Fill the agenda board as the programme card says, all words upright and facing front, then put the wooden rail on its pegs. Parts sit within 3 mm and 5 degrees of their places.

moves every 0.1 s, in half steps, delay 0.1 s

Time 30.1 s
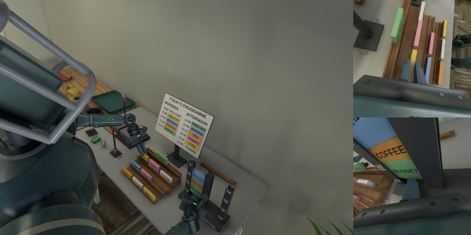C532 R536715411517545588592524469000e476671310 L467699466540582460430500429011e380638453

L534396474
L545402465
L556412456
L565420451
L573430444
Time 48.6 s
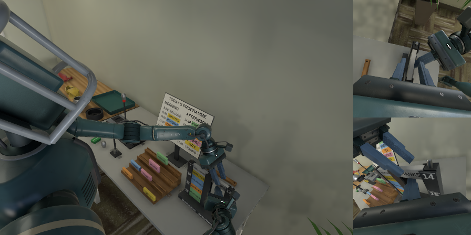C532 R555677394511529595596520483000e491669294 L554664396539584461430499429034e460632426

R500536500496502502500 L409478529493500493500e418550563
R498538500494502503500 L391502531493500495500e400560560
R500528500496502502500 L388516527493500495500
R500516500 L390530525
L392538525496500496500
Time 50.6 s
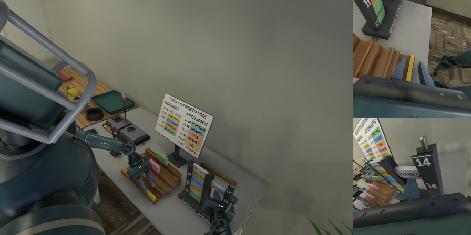C532 R555685393512532594596521481000e490669295 L480709414550571451430499429034e380652443

hold
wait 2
L500522500
L502544498498502500500
L502546498
L502532500
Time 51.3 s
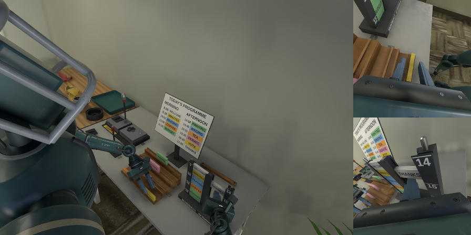C532 R554685394512532594596521481000e490669295 L480714414549571450430499429034e381653441

L500516500
hold
hold
L500500500502500500466
hold
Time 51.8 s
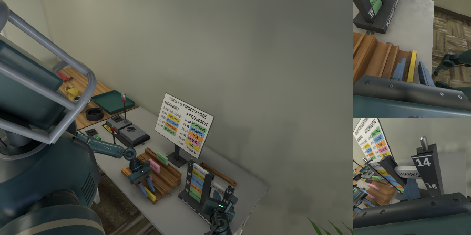C532 R554685394512532594596521481000e490669295 L480718414549571450429499429033e382655440

hold
hold
hold
hold
L500496502
L504470502
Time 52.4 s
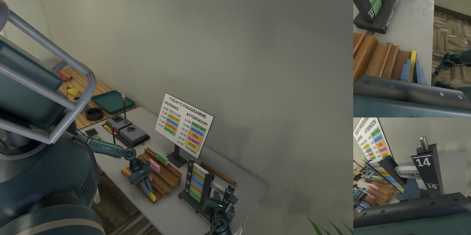C532 R554685394512532594596521481000e490669295 L480718414549572450429499429011e382655440

L514440499
L534418497500500498500
L553410491
L567410489
L575414486
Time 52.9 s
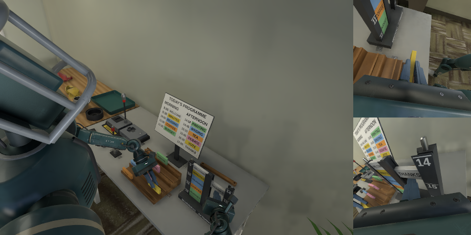C532 R554685394512532594596521481000e490669295 L488701413549571450430499429011e386652444

L577420484
L581422484
L583426484
L585426481
L586430479
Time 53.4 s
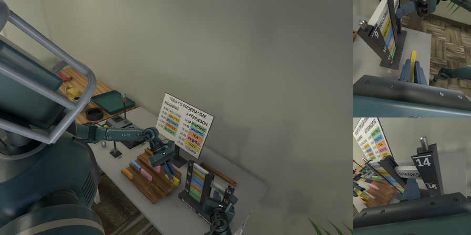C532 R554685394512532594596521481000e490669295 L509680409549571450429499429011e406652445

L588434477
L590436473
L589440471
L593444464e599472464
L592452460
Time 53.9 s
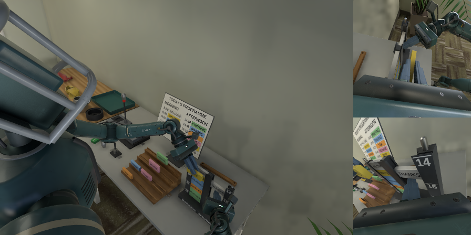C532 R554685394512532594596521481000e490669295 L533664402549571450429499429011e433647441

L586464457
L576474456500498498500
L555486464
L534496476
L513502491
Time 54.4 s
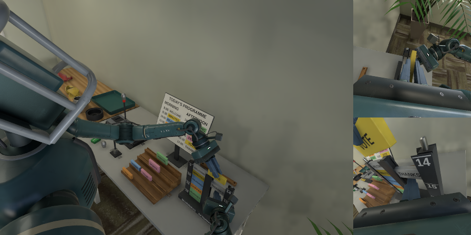C532 R555685393512532594596521481000e490669295 L552657391550571450430499429011e453639430

hold
L500500500
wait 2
L511504511
L520510522
L518518520
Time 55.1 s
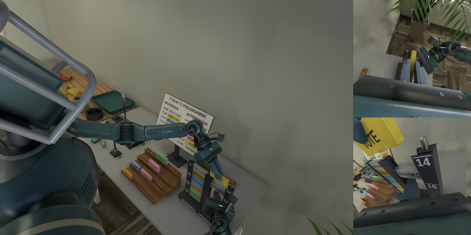C532 R554685394512532594596521481000e490669295 L554657391550571450430500429011e455638428

L509524511
L502526502
L502530500
L500536500
L500538500
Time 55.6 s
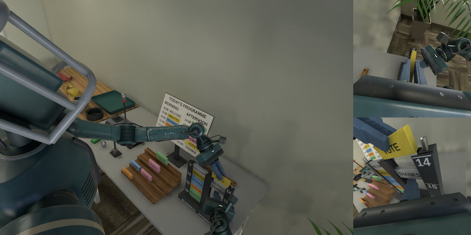C532 R554685394512532594596521481000e490669295 L556663394550571450430500429011e456638427

L500526500
L500516500500500500513
hold
hold
hold
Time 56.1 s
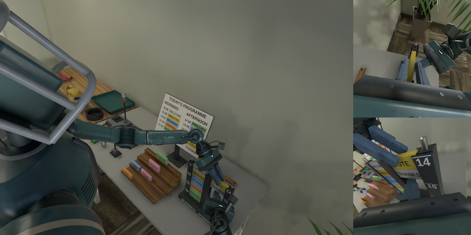C532 R554685394512532594596521481000e490669295 L556669394550571450430499429024e455640426

L498494502500500500510
L491472509
R500502500 L480446520
R500518500498502500500 L457434536
R498536500494504503500 L437438551498500498500e453504549
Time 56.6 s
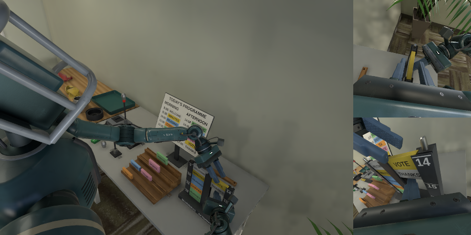C532 R555685393512532594596521481000e490669295 L553662397550571450430499429034e452638432

R498538500 L422462562
R500526500496502500500 L414482567
R500514500498502500500 L412502567
L410514567498502498500
L412524565
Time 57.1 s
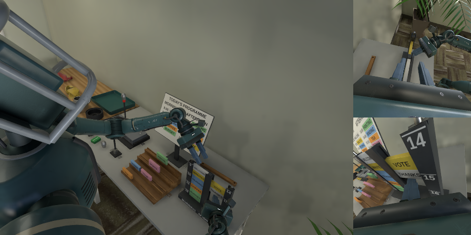C532 R554692393514536592595522478000e489669295 L535655411551570450430500428034e437641443

L412530565
L414538563498500500500e408516521
L416544563e409514513
L418548563
L420550560
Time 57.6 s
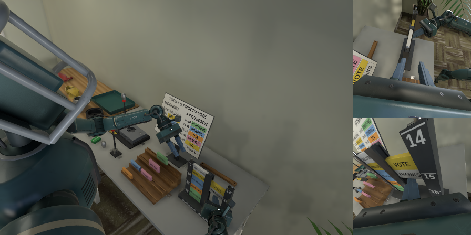C532 R554692393514536592595522477000e489670295 L512663428552568449430499429034e412646450

L422558558498500500500
L425562556498500498500
L431570553
L436576547
L448580540498500500500
